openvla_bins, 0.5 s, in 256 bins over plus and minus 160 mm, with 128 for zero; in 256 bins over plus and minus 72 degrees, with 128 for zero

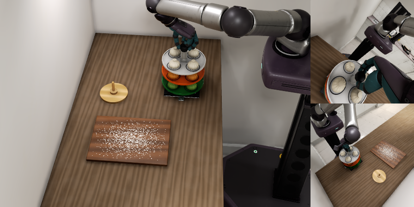R 118 -230 1783, 0 71 71, 100 3 -4, 27, tips 14 24 124, 24 67 126, 6 66 125, -10 42 57, -22 41 51. Base. Camera 1309, 0 -71 -71

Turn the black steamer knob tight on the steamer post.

128 128 128 127 77 77 103 124 115 130 129 138 129 128 136 129 128 127 128 128 128 128 128 128 128
